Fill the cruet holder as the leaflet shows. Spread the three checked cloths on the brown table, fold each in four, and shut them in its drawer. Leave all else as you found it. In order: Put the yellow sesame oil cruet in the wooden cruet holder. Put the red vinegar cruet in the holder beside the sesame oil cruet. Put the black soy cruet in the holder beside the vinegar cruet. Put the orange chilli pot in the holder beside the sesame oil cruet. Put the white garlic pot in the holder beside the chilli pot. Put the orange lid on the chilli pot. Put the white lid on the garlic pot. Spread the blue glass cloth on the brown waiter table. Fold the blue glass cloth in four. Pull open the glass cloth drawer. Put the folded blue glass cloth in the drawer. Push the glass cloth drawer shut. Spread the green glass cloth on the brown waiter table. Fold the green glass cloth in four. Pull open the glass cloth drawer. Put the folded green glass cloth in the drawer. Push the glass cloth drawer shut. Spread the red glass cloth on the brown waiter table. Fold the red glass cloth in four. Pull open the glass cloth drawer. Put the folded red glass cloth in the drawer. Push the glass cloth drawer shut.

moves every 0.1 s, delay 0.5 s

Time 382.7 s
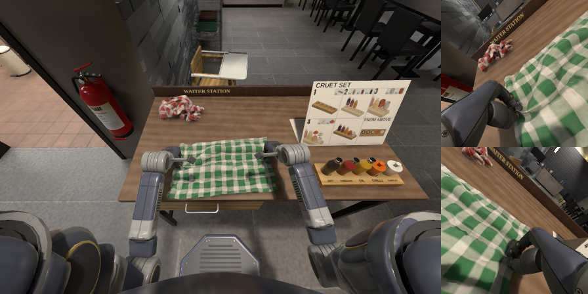C553 R549653351500600500495500600000t514537625i524547625m507551626r490543556l478542551e568627253 L449654346500600500504500400000t514462624i523452625m506451625r490457556l478458551e442630247 E500554

R500477500500501500500 L499477502
R500478500e515491516 L499477502500501500500
R500478500500501500500 L499477503
R501477500 L499477504500501500500
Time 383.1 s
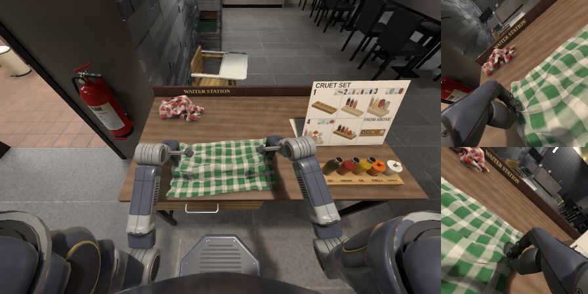C553 R549643351500600500496500600000t514537625i524547625m507551626r490543556l478542551e573626258 L449644347500600500503500400000t514462624i523452625m506451625r490457556l478458551e441630253 E500554

R500477500499501500500 L499477504
R500478501 L499478504500501500500
R500479503500501500500 L499479506500502500500
R500481505 L500481509
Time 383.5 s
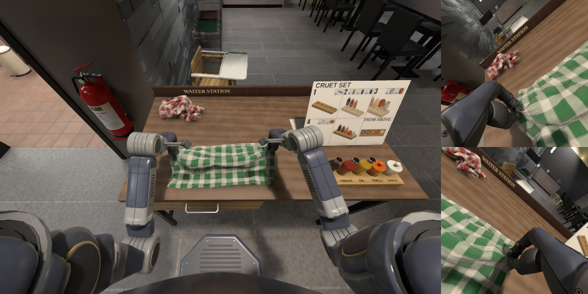C553 R550634352500600500498500600000t514537625i524547625m507551626r490543556l478542551e578622264 L448634348500600500502500400000t514462624i523452625m506451625r490457556l478458551e439629261 E500554

R500484508500501500500 L500484511
R500486511 L500487514
R500488514 L500488517
R499490517 L499490519
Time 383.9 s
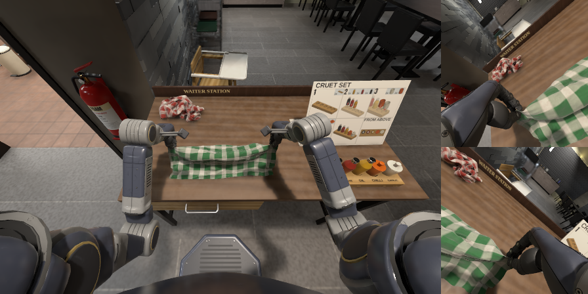C553 R550624352500600499499501600000t514537625i524547625m507551626r490543556l478542551e583618271 L448624351500600500500500400000t514462624i523452625m506451625r490457556l478458551e438627270 E500554

R500491519e504486517 L499492519
R500493517e504488514 L499494518
R500494514 L500495515
R500496509 L500496510
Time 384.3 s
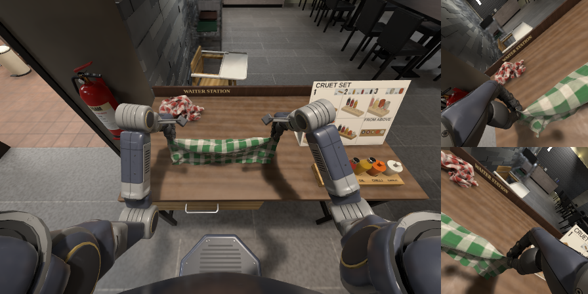C553 R550618356500600499501501600000t514537625i524547625m507551626r490543556l478542551e585613279 L448618356500600500499500400000t514462624i523452625m506451625r490457556l478458551e436624280 E500554

R499497505501500500500 L500497505
R500498502 L500498502
R500499500
hold
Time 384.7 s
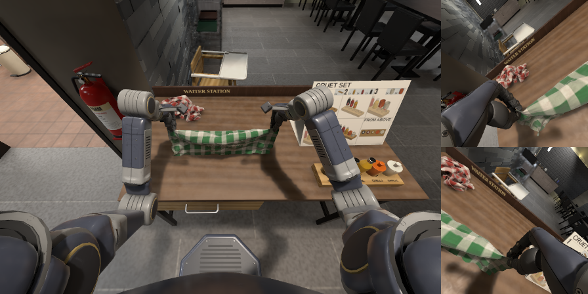C553 R550614365500600499501501600000t514537625i524547625m507551626r490543556l478542551e587608286 L448614365500600499499499400000t514462624i523452625m506451625r490457556l478458551e435620288 E500554

hold
hold
hold
hold
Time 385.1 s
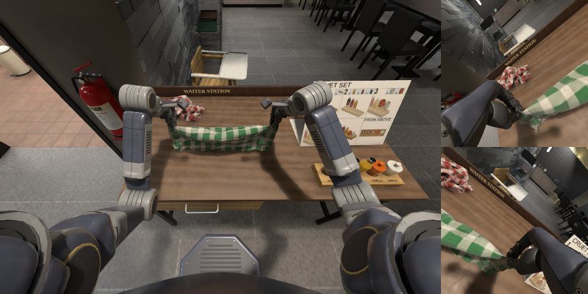C553 R550613367500600500501500600000t514537625i524547625m507551626r490543556l478542551e587606288 L448613368500600500499500400000t514462624i523452625m506451625r490457556l478458551e435618290 E500554

hold
hold
hold
hold
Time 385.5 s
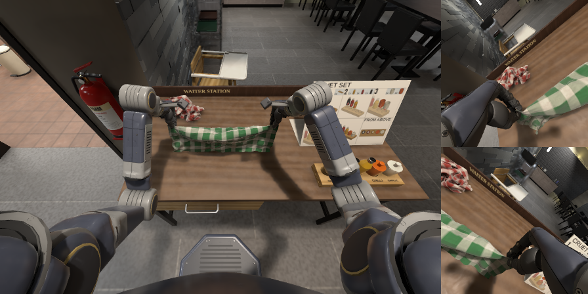C553 R550613367500600500501500600000t514537625i524547625m507551626r490543556l478542551e587606288 L448613368500600500499500400000t514462624i523452625m506451625r490457556l478458551e435618290 E500554

hold
hold
hold
hold
